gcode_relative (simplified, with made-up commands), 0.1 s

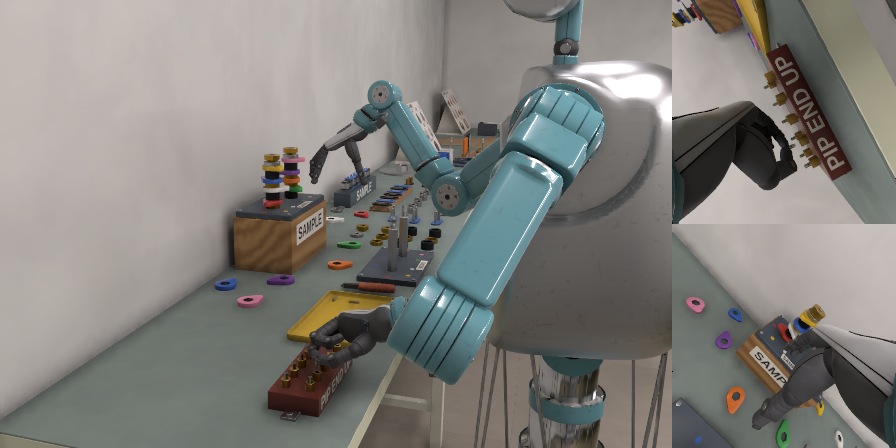R 541 -360 220, 0 0 -100, 99 17 0, 96, tips 15 -12 123, 21 106 124, 4 106 125. L 372 260 64, 58 74 -34, -78 62 0, 0, tips 18 -37 106, 19 -52 108, 6 -44 67. Base. Camera 30 1142 517, 32 -92 -25, -94 -33 0

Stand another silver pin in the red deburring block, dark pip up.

T2 G91 G1 X-0.2 Y-0.7 Z-1.6
